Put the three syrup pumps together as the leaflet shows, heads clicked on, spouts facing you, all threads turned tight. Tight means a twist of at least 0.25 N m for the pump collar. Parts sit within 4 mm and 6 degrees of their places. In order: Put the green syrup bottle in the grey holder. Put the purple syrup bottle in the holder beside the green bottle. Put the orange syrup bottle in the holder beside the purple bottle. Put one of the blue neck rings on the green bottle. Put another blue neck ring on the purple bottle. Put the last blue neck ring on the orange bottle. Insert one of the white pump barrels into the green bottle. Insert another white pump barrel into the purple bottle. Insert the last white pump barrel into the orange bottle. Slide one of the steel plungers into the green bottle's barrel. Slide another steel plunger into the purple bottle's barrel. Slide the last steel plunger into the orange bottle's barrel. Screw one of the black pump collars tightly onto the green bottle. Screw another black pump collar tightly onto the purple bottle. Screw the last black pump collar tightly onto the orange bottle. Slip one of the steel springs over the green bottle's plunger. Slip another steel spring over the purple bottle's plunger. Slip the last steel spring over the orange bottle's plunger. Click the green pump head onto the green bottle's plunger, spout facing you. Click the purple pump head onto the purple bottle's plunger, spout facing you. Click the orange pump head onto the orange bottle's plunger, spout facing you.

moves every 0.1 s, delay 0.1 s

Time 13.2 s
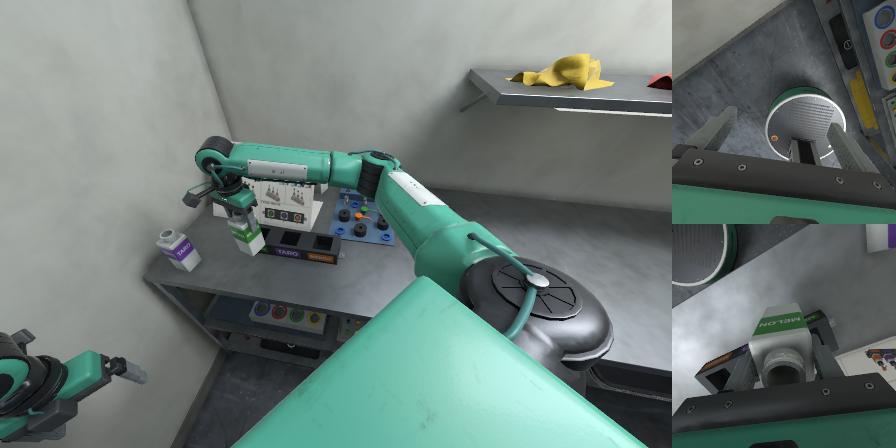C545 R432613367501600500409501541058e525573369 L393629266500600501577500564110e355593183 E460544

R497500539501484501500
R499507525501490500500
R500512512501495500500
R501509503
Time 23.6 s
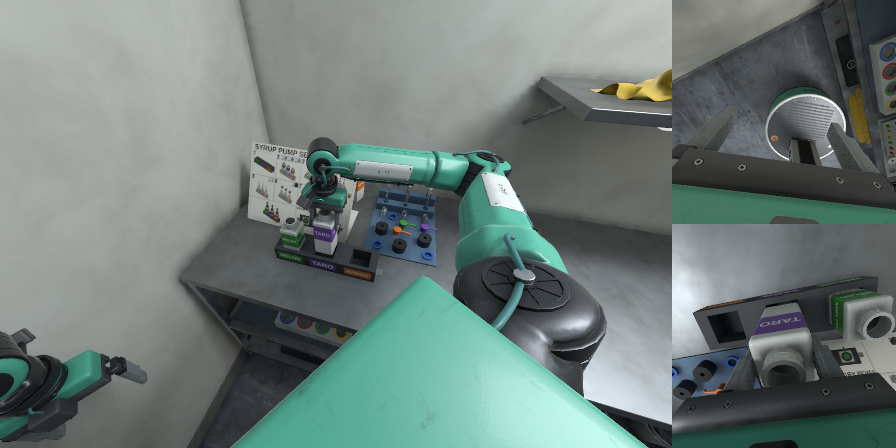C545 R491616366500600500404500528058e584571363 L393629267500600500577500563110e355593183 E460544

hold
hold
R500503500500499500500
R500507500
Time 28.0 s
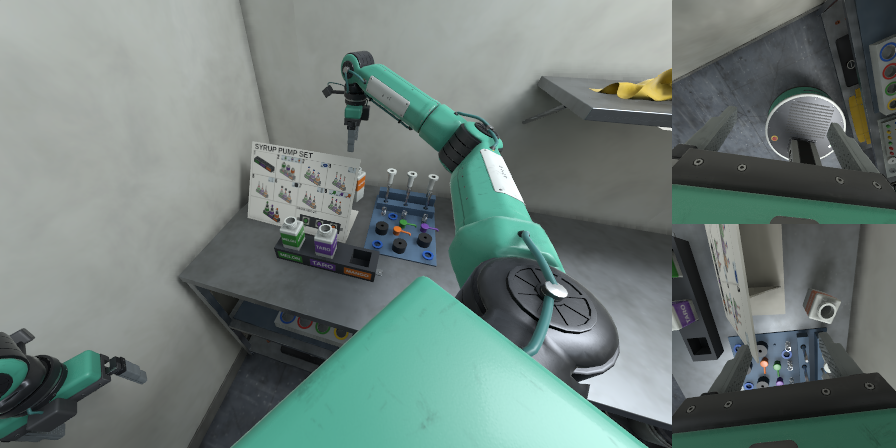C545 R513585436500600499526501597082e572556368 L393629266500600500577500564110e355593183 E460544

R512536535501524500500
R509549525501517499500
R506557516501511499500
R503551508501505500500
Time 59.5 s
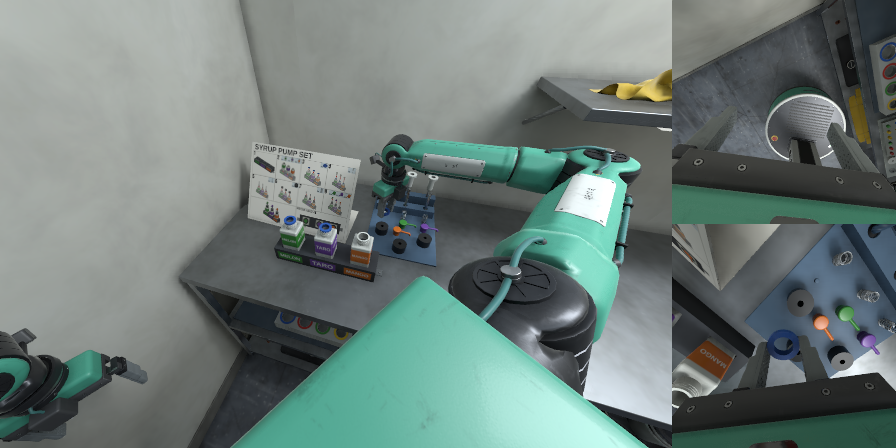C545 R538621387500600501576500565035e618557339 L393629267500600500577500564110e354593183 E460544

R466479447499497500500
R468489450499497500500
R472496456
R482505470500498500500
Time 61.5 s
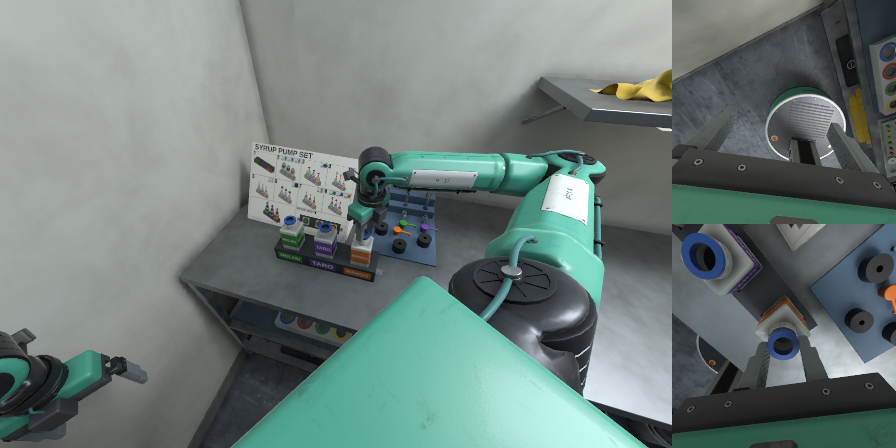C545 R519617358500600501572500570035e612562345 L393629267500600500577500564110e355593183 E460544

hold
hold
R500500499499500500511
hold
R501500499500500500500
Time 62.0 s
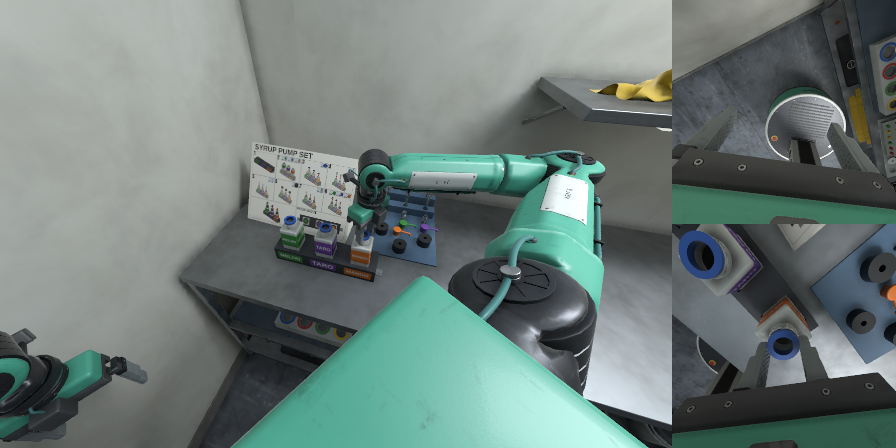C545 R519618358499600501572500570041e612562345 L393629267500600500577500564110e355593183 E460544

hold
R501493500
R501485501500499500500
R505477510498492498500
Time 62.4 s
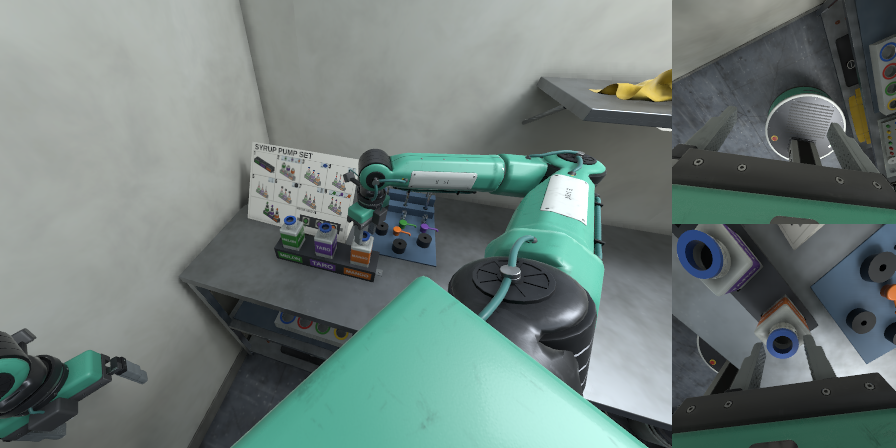C545 R519617358500600500572500570046e612562345 L393629267500600500577500564110e355593183 E460544

R512473525496482495500e494497506
R519473540495473492500e491498509
R524476550495467489500e485501513
R527481555495463488500e483503514
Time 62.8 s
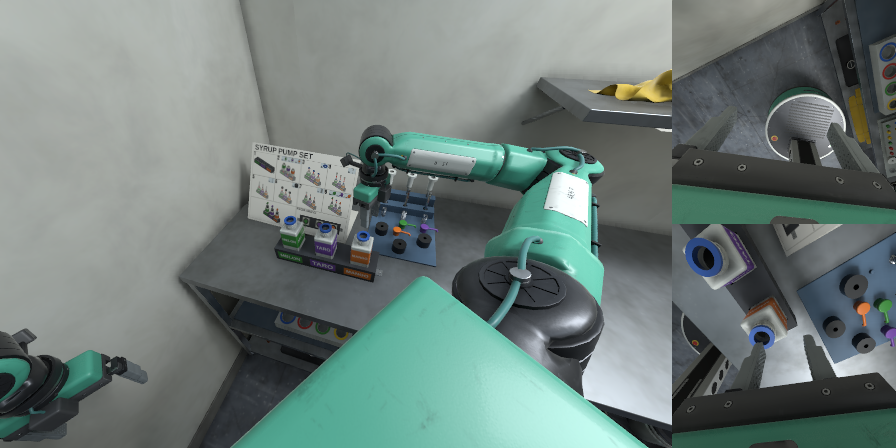C545 R523607368506600496553500585046e610560347 L393630267500600501577500564110e355593183 E460544

R528487557496462487500
R530492559499462486504
R531497560501462486500
R530501561503462486504
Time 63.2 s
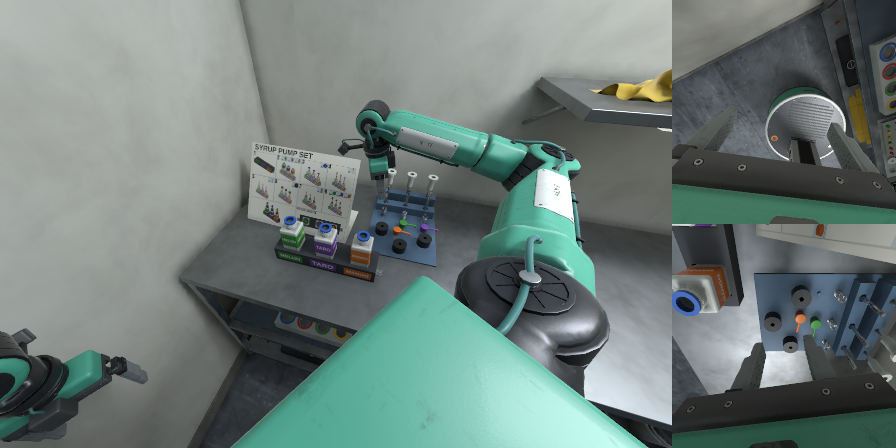C545 R535602393526597499502501600048e604562352 L393630267500600500577500563110e355593183 E460544

R529505562506462486500
R526509563508462487500
R524513563509462488500
R521518562510463489500
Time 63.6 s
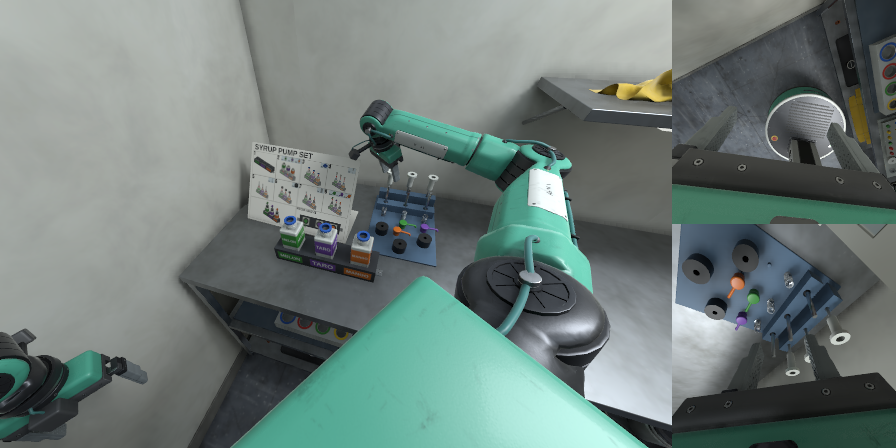C545 R547604419538590522449500586052e603562353 L393630267500600500577500564110e355593183 E460544

R517521560511463491500
R512519550510468493500
R508514537509476495500
R504508522506486497500
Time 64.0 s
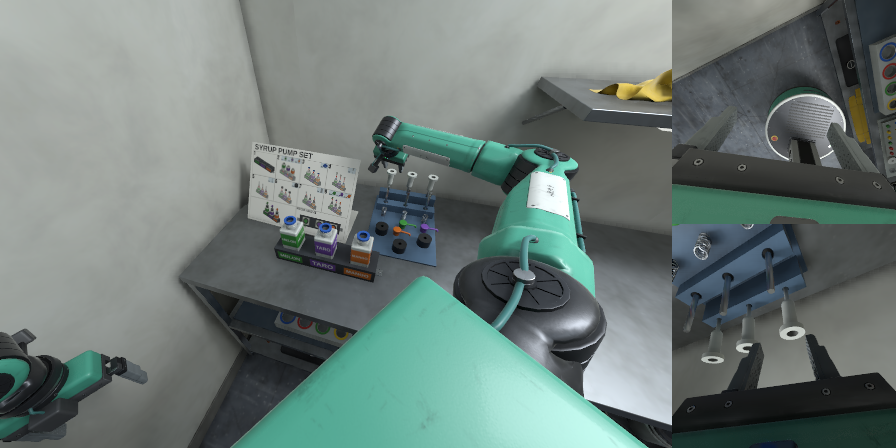C545 R554612444531580551414501551052e605563351 L393629266500600500577500563110e354593183 E460544

R502502508503494499500
hold
R500499499
hold
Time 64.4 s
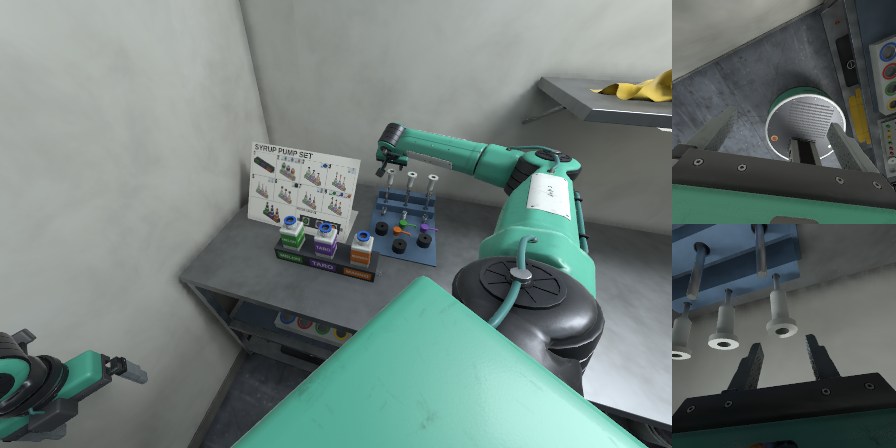C545 R555615450526577558408501539052e606564350 L393630267500600500577500564110e355593183 E460544

R500503499
R500509499
R500512500
R500509500
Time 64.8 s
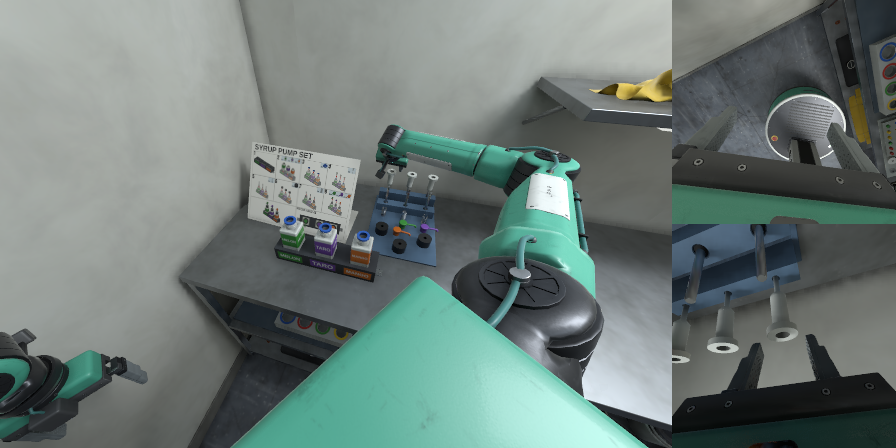C545 R555617450526577558408501539052e606564350 L393630267500600500577500564110e355593183 E460544

R500504499
hold
hold
R500498498501500500479
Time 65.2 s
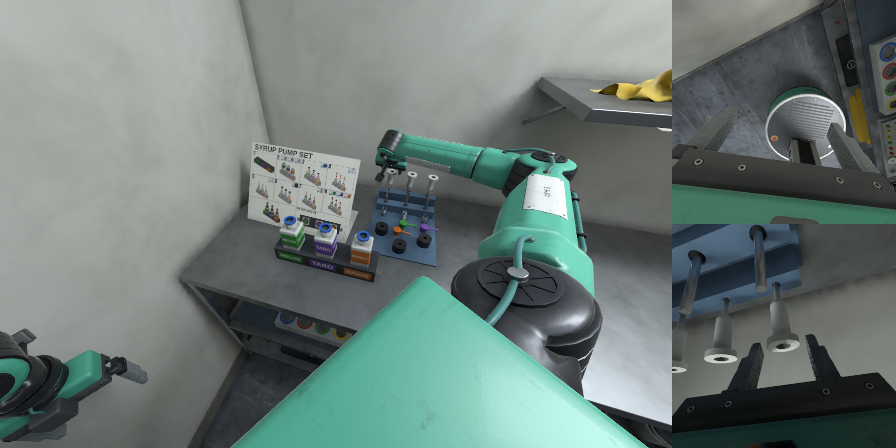C545 R555620450525577559408501539052e606565350 L393630267500600500577500564110e355593183 E460544

hold
hold
hold
hold
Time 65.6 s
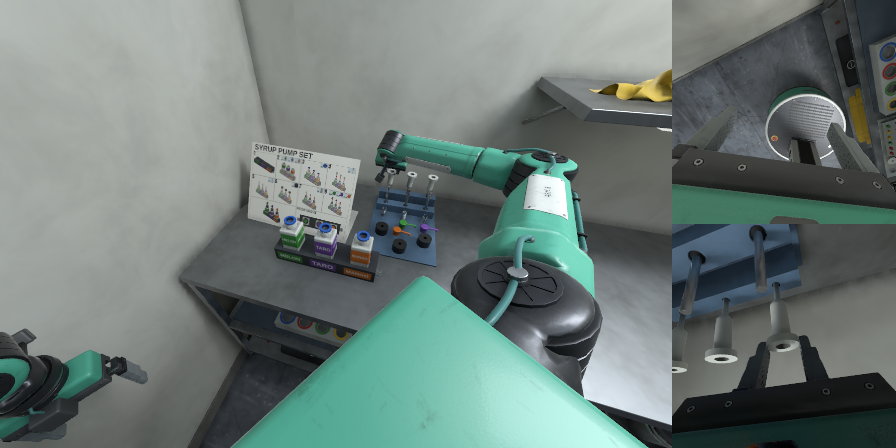C545 R555620450525577559408500539036e606565350 L393630267500600500577500564110e355593183 E460544

R500499499500500500494
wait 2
R500488498
R500478498
R500470498
R499467498
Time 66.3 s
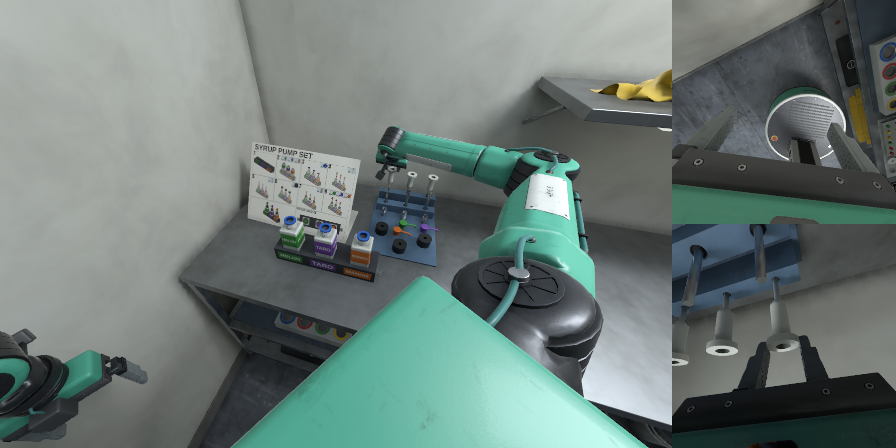C545 R555616450525577559408500539036e606564350 L393630266500600500577500564110e355593183 E460544

R496463495
R490460490500499500500e499492502
R481456481
R472453472500498500500
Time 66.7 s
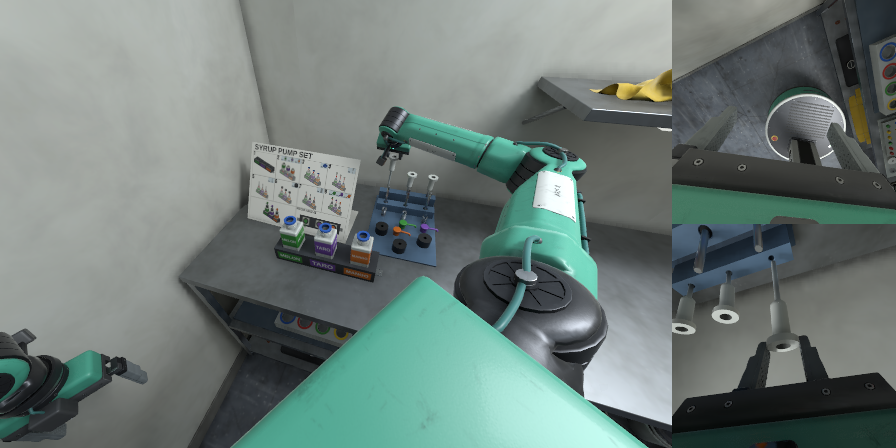C545 R553601448525577559408500539036e607561350 L393630266500600500577500564110e354593183 E460544

R466456463500497500500
R464461458500497500500
R464467453500496500500
R464472450500495500500
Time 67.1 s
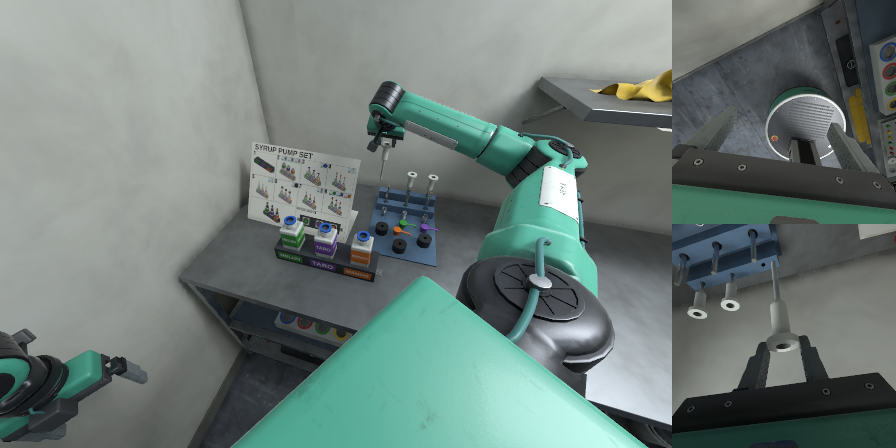C545 R540583435523577560406500535036e605559351 L393630267500600500577500564110e355593183 E460544

R463477449500495500500
R460481449499495500500e482496514
R455487453499495500500e473496519
R449491456500496500500e464499523
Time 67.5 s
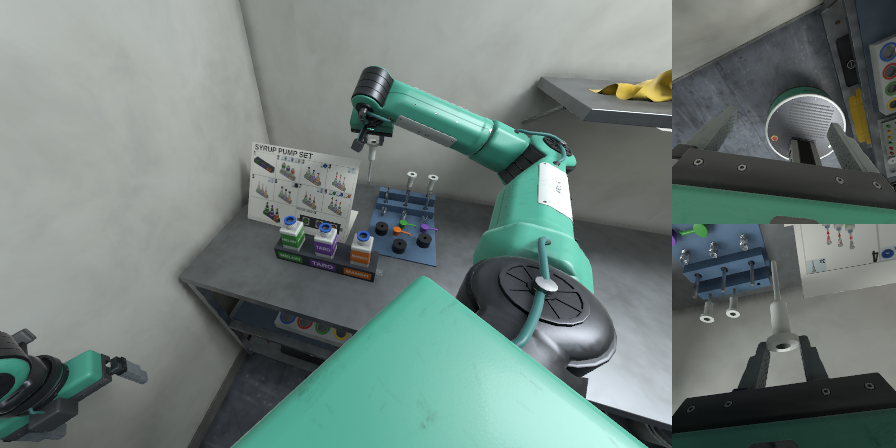C545 R525573414518577562404500528036e601558354 L393630267500600500577500564110e354593183 E460544

R446496460500496500500e457497524 Le500501501
R443499462499496500500e453485522
R442501465499496500500e452473519
R442502467500496500500e451467516
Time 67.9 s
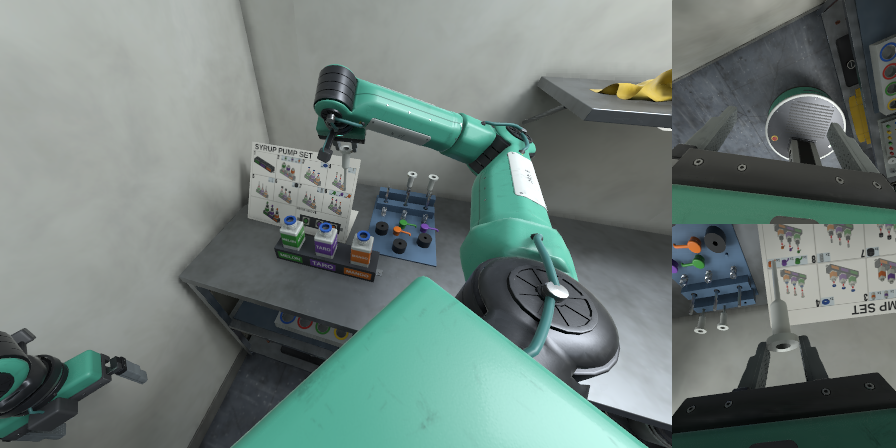C545 R503570397515577563403500522036e585554363 L393629267500600500577500564110e355593183 E460544

R441504468500496501500e447461511
R441506469499497501500e445458507
R446510471499497500500e446460502
R453511476500497500500e451464498
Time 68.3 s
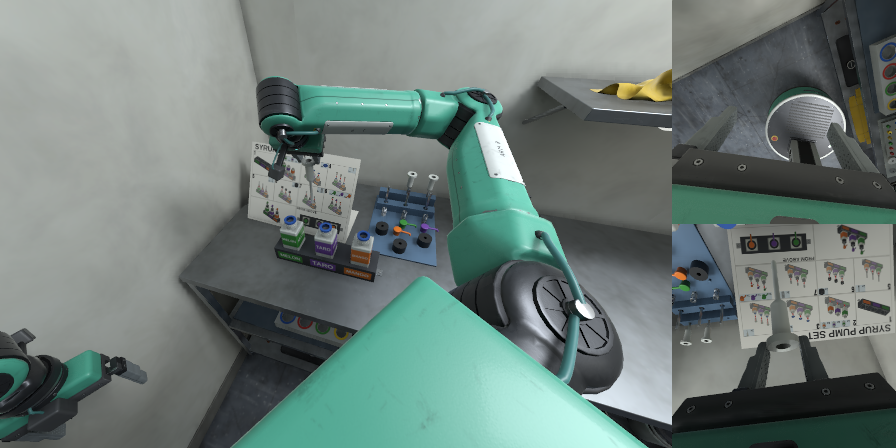C545 R478572384512577563402500518036e563538368 L393629267500600500577500564110e355593183 E460544

R469513483e465474496
R484513491e480490498
R496509496499499501500
hold
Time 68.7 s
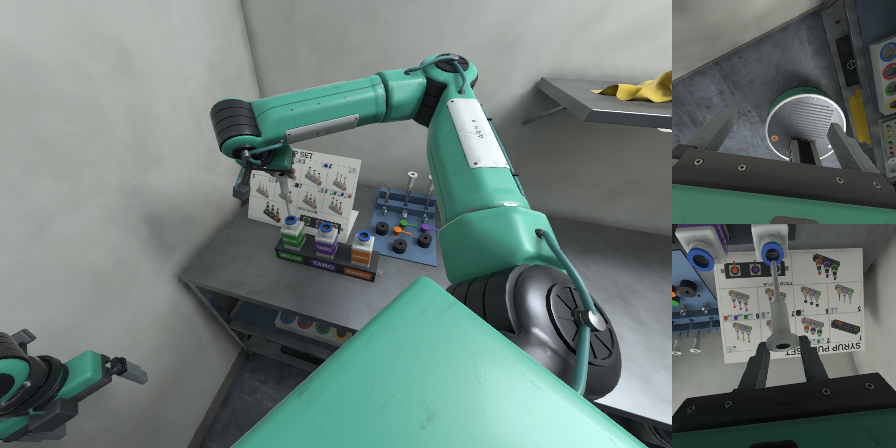C545 R463578377510576564401501515036e548527368 L393630267500600501577500563110e355593183 E460544

hold
hold
R500511500
R500526500
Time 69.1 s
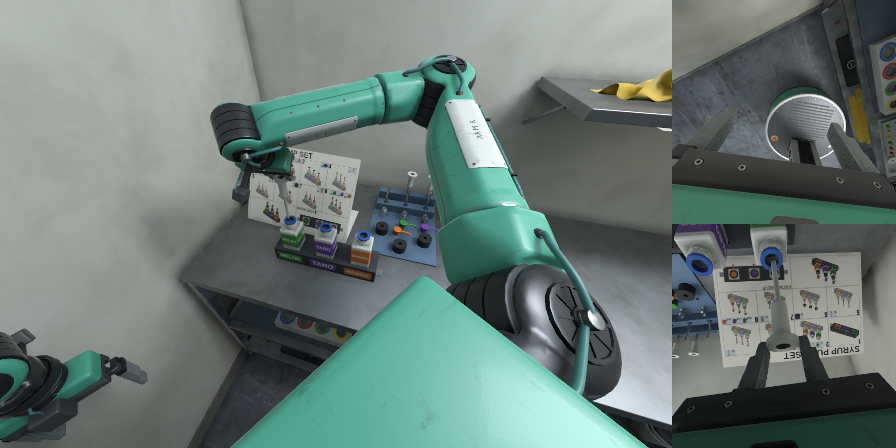C545 R463579376509577563401500514036e547528368 L393629266500600500577500564110e355593183 E460544

R501538500
R501542500
R501536500
R501527499
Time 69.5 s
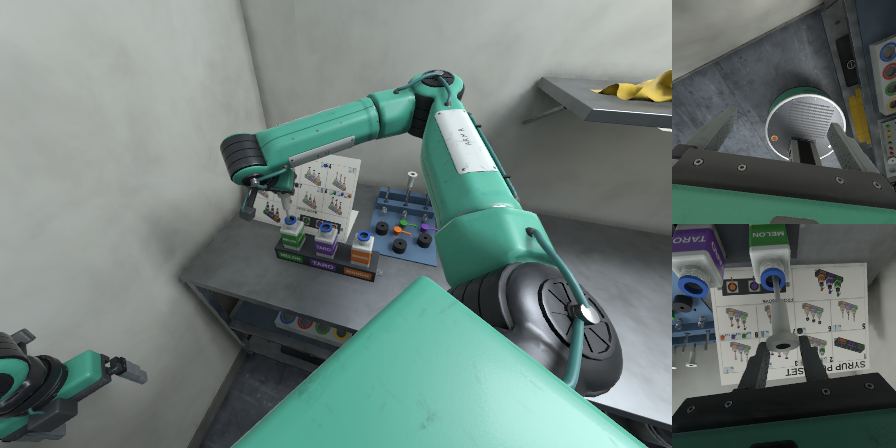C545 R463593377510577563401500515036e546535369 L393629266500600500577500564110e355593183 E460544

R501522498
R501523499
R500527500
R500530499499500500500
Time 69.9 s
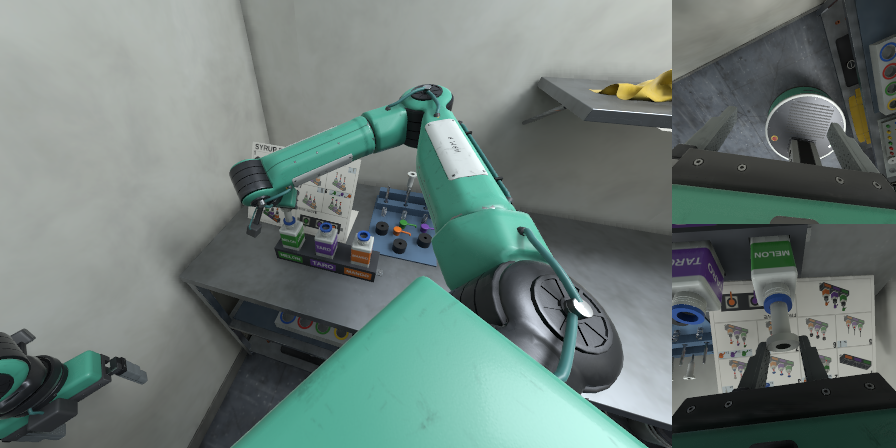C545 R463604377510577564401500515036e544540371 L393629267500600501577500563110e355593183 E460544

R501523499
R501514499e495503500
Re497500500
R501501499
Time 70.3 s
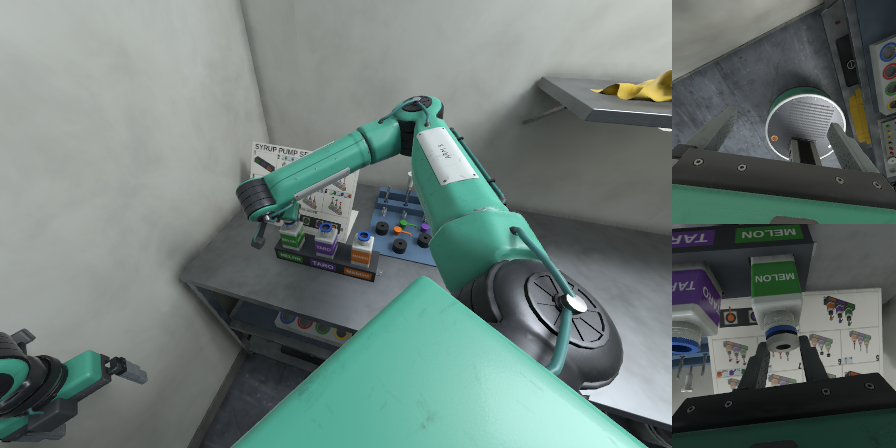C545 R463614377510577563401501515036e542544371 L393629266500600500577500564110e355593183 E460544

hold
hold
R501499500500500500500
hold
hold
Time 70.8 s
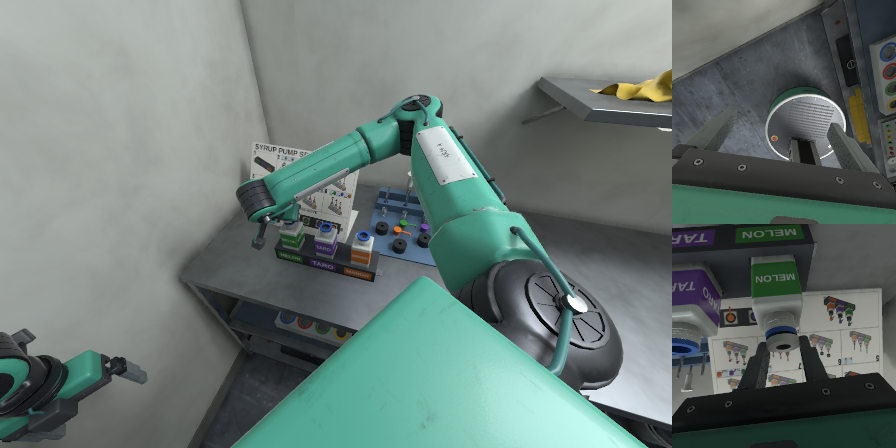C545 R463615377510577563401501514036e542544371 L393629267500600500577500564110e355593183 E460544

R501500499
R501500499500500500517
hold
hold
hold
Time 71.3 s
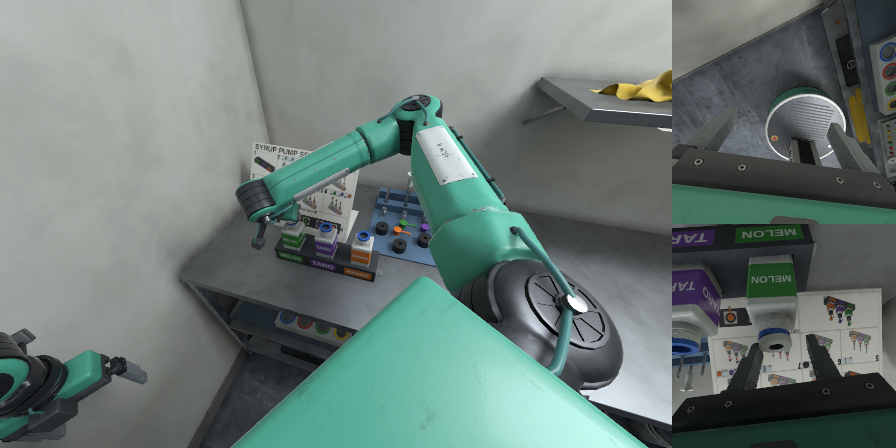C545 R463615377510577563401501514053e542544371 L393629267500600501577500563110e355593183 E460544

R501499500
R502494500
R503487500500500501500
R513481503
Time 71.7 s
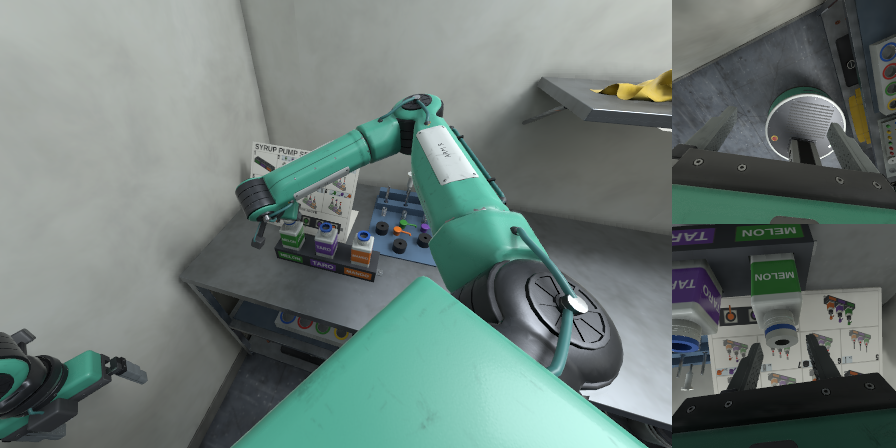C545 R463613377510577563401501515053e542544371 L393629266500600500577500564110e355593183 E460544

R527479507
R541478513500501500500
R552478518
R557481521500502500500
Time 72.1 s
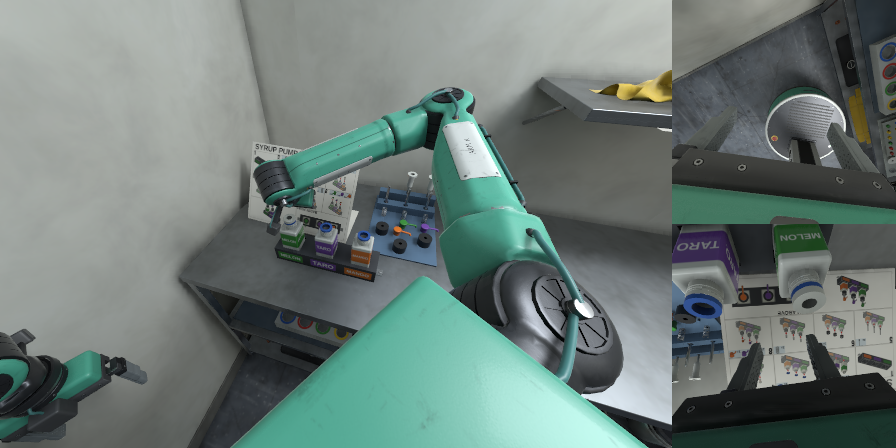C545 R476605381510577563401500515053e555541370 L393629266500600501577500564110e355593183 E460544

R559485522500502500500
R558490524500502500500e562506479
R557494525500503500500
R557497527500503500500
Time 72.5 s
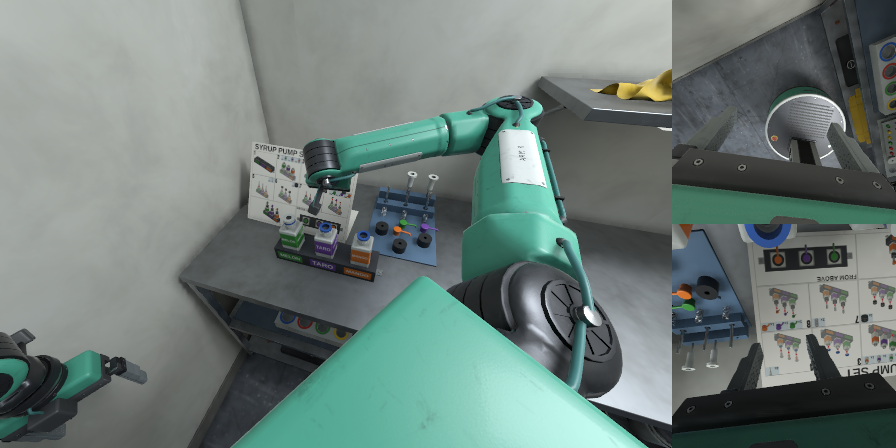C545 R500599391511577563402500518053e583542363 L393629266500600501577500563110e355593183 E460544

R556501530501503500500
R554505532501503500500
R553507534
R551509535500502499500
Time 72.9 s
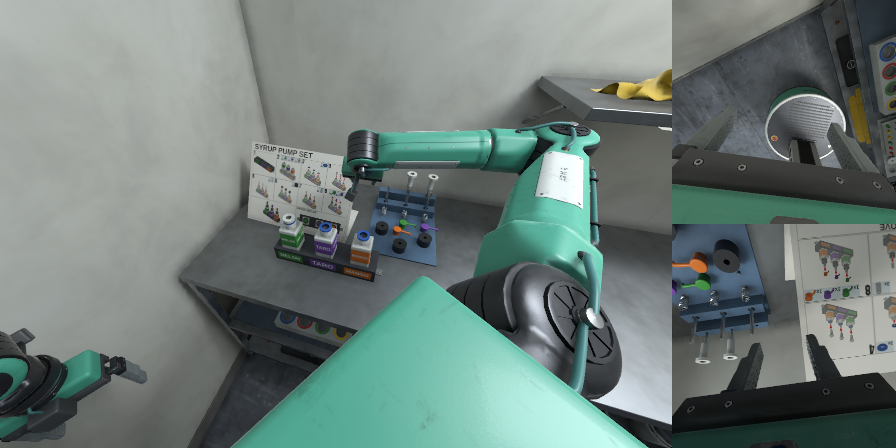C545 R523600405514577562402500522053e605550351 L393629267500600501577500564110e354593183 E460544

R550510535500502499500
R549511536501502500500
R549512537501502500500
R548512538
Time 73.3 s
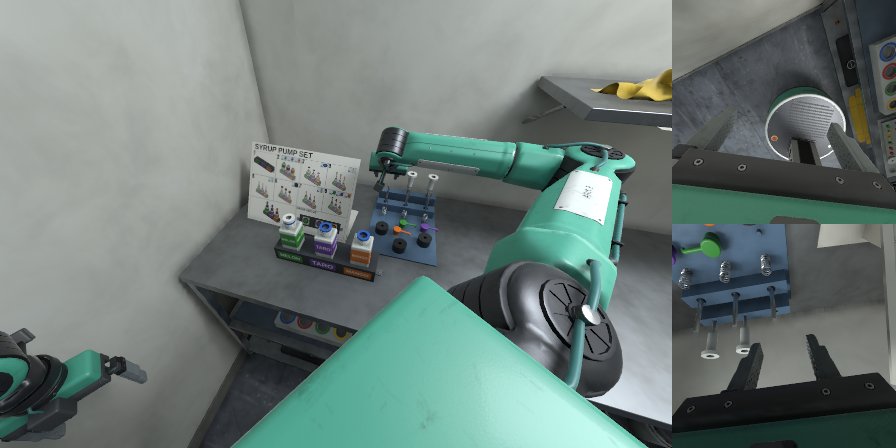C545 R545605421516577562403500524053e616556341 L393629267500600500577500564110e354593183 E460544

R548512538501501500500
R547512537501502500500
R544512535
R535509528
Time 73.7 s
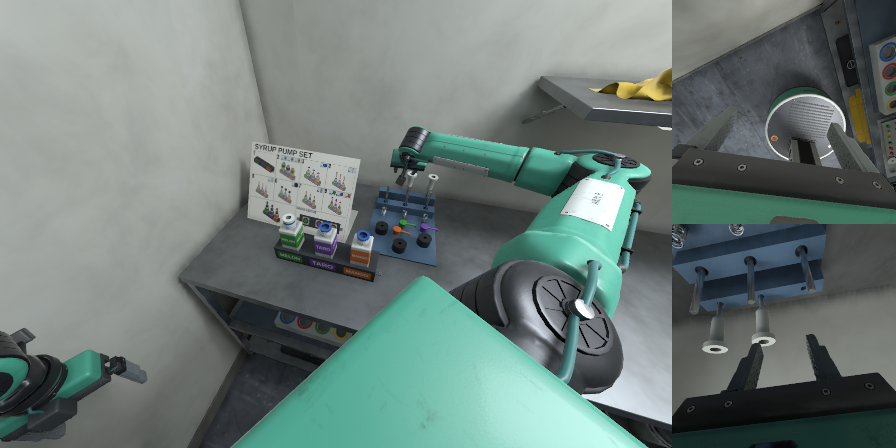C545 R565611437517577562404501526053e620559336 L393629267500600500577500564110e354593183 E460544

R524506519
R512501509
hold
R500498499
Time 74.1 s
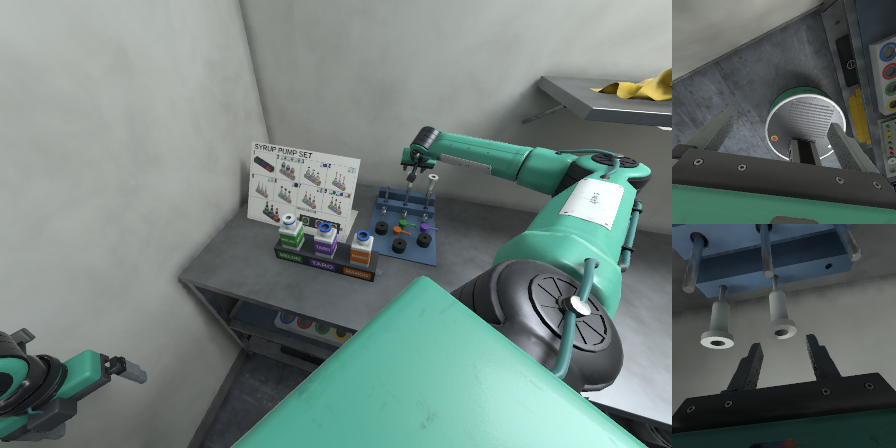C545 R574614445517577562404500526053e621559336 L393629267500600500577500564110e354593183 E460544

R499499499500501500500
hold
hold
hold
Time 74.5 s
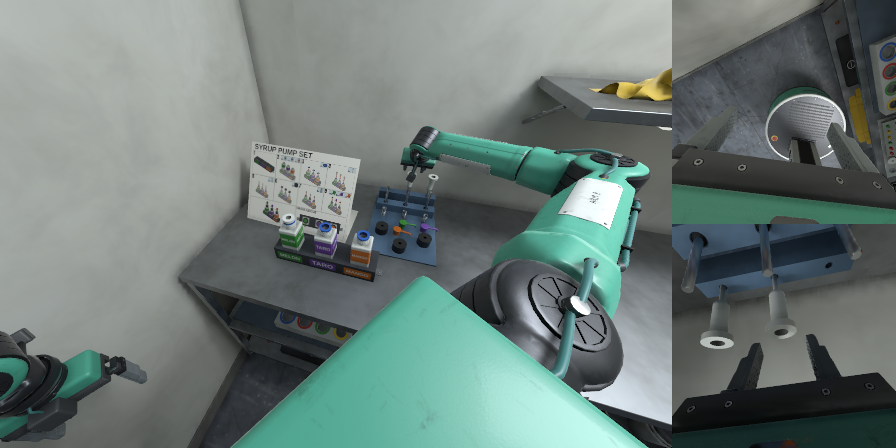C545 R574614445518577561404500527053e620558336 L393629267500600500577500564110e354593183 E460544

hold
R499497498
R499497497
hold
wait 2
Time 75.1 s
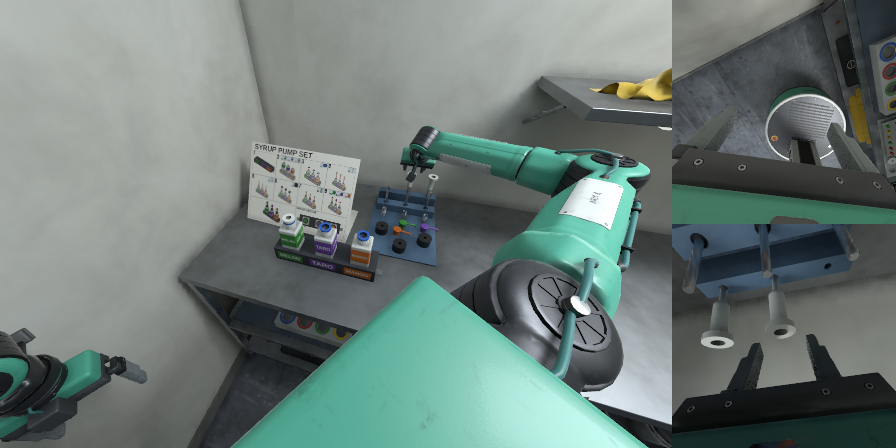C545 R574614445518577561404500527053e620559336 L393629267500600500577500564110e354593183 E460544

R501505499
R501512500
R501511500
R500505499
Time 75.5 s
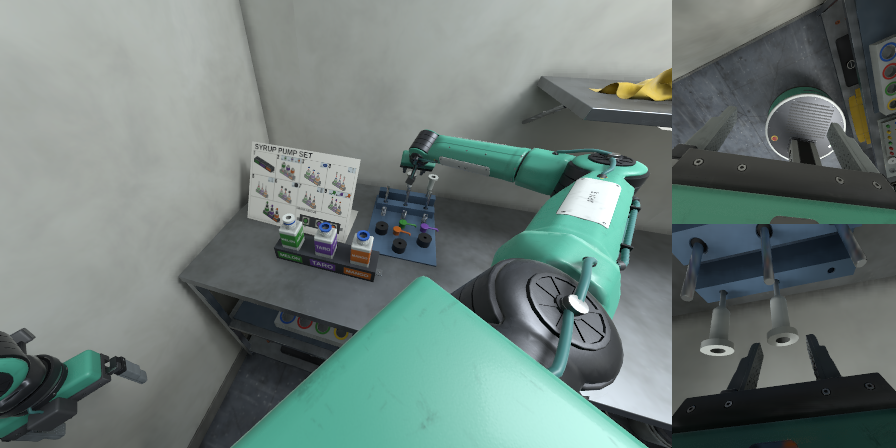C545 R574617445518577561404501527053e620558337 L393629267500600500577500564110e354593183 E460544

R499501498
hold
hold
R500499499501500500478
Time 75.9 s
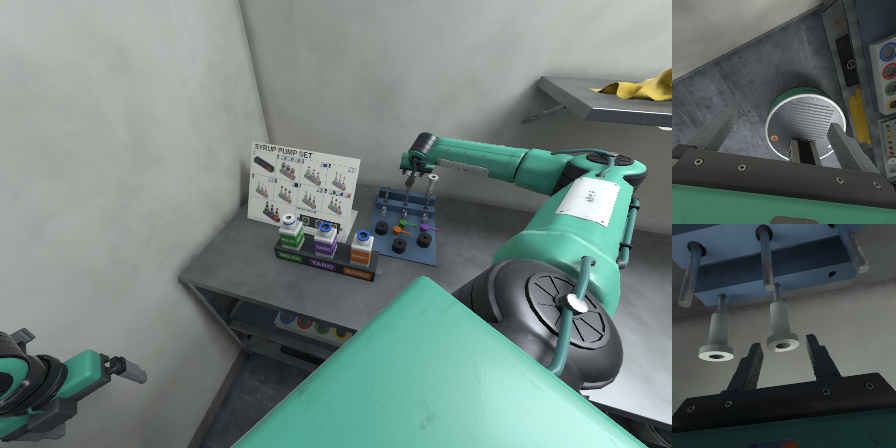C545 R574618445518577561404500527053e620558337 L393629267500600500577500563110e354593183 E460544

hold
hold
hold
hold
hold
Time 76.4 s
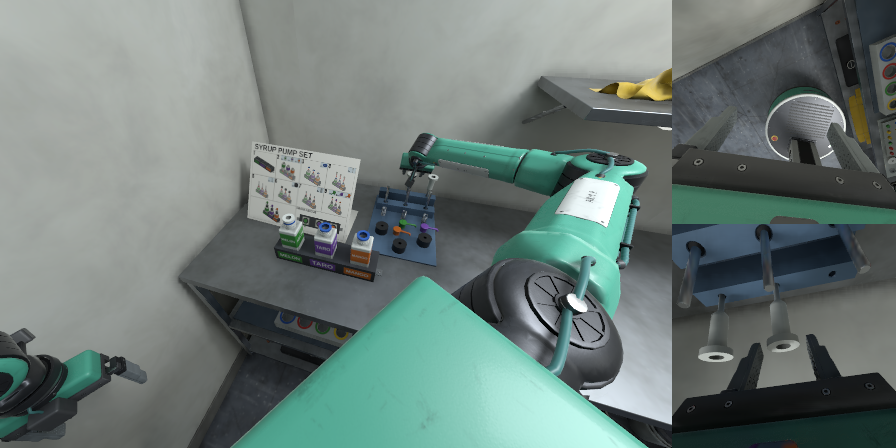C545 R574619445518576562404500527053e620558337 L393629267500600500577500564110e354593183 E460544

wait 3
R500498498500500500494
hold
hold
R500487499
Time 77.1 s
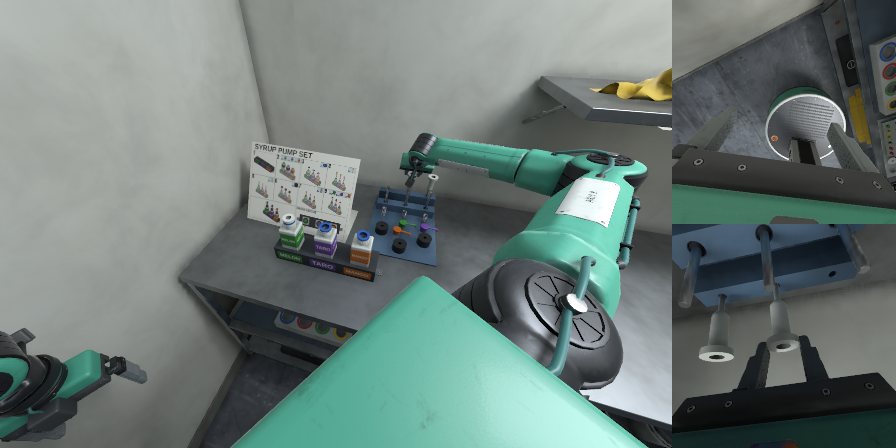C545 R574618445518577562404500527036e620559337 L393629267500600500577500564110e354593183 E460544

R500476499
R500470498
R499469497
R495470494500499499500
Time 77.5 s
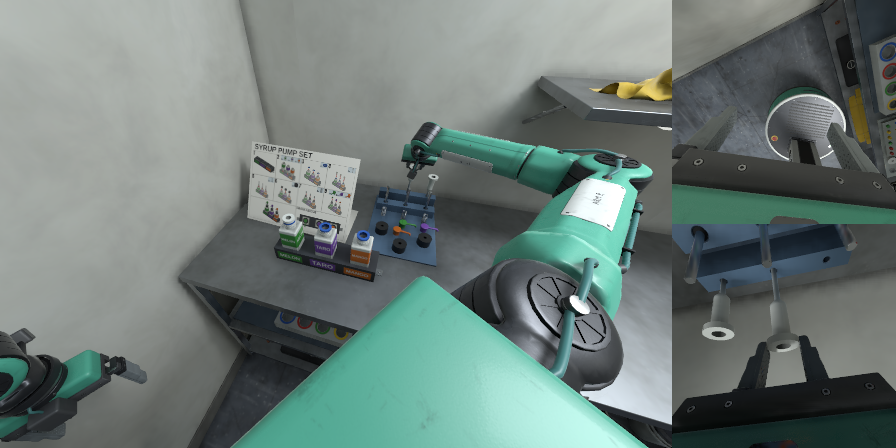C545 R574609445518577562404500527036e621558336 L393629267500600500577500564110e354593183 E460544

R488471488
R475470477500499500500
R463469466500498500500
R456471458500497500500
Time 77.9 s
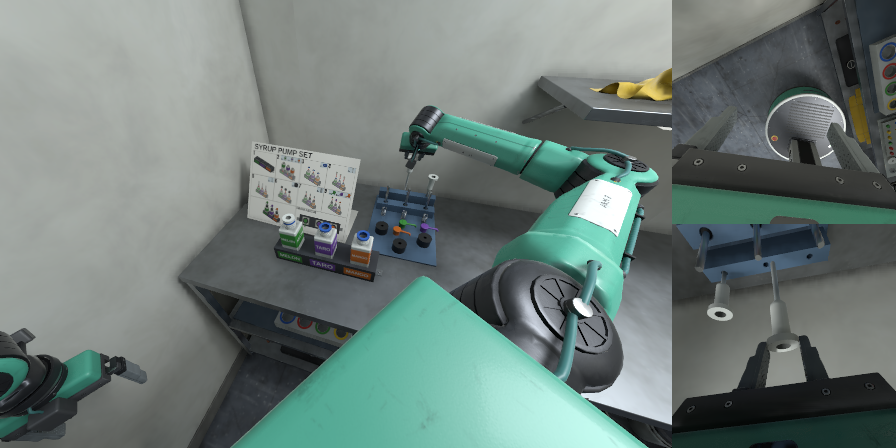C545 R567597438517577562403501526036e621558335 L393629267500600500577500564110e354593183 E460544

R453474456500497500500
R452476456500496500500
R452477456500495500500
R451478456499494501500
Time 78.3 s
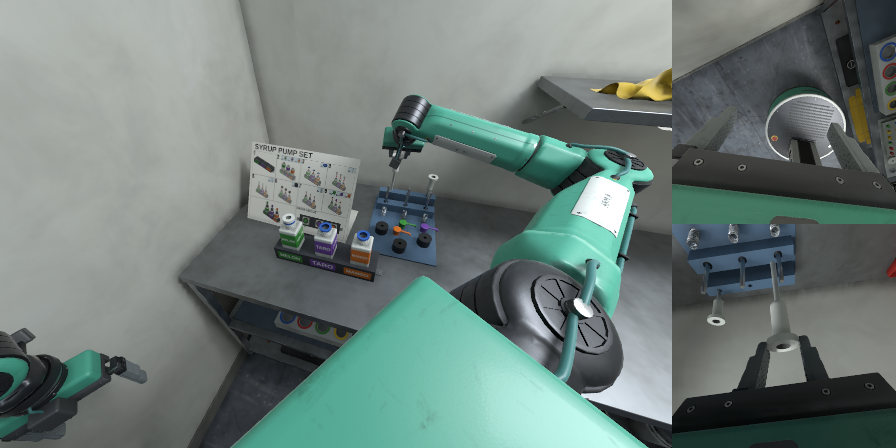C545 R547586420514576563402501520036e620557337 L393629267500600500577500564110e354593183 E460544

R451480455499493501500
R450483454500493500500e479488519
R450486454500493500500e476484522
R450488454500494500500e470480525
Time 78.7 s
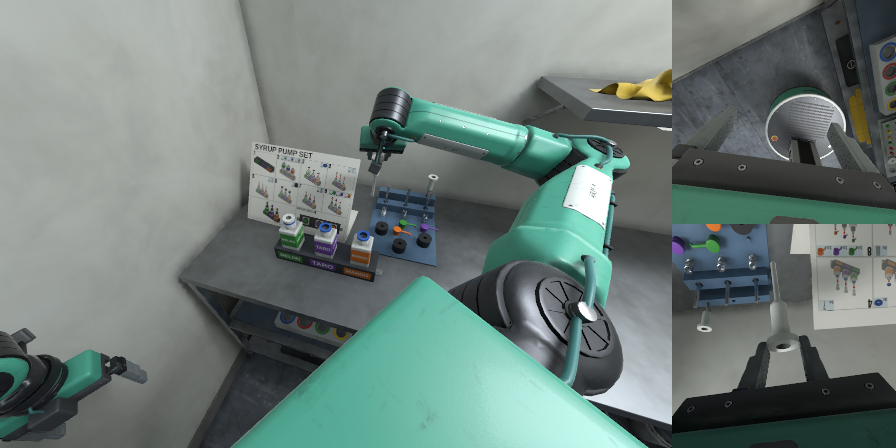C545 R527579402507576564401500511036e614554344 L393629267500600500577500564110e354593183 E460544

R450490454499495500500
R449491453
R451493454499498500500
R454497457500498500500
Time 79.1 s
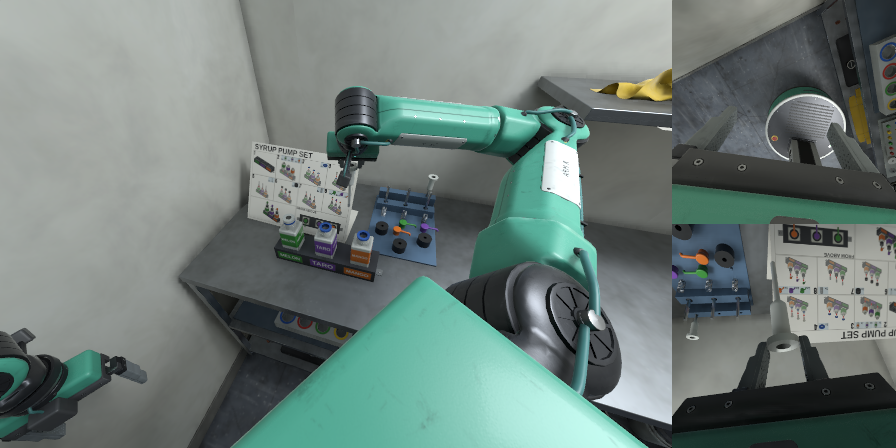C545 R506575383503577564400500505036e599545355 L393629267500600500577500564110e355593183 E460544

R459502462500498501500e451482521
R473508474500498501500e466490513
R487511486e481498507
R497508495e493501503
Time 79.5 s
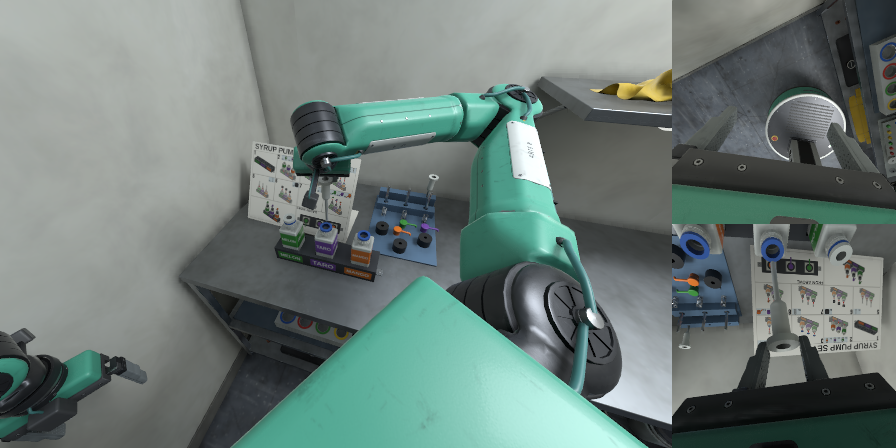C545 R491576369501576565400500502036e580538364 L393629267500600500577500563110e355593184 E460544

hold
R501500499
hold
hold
hold
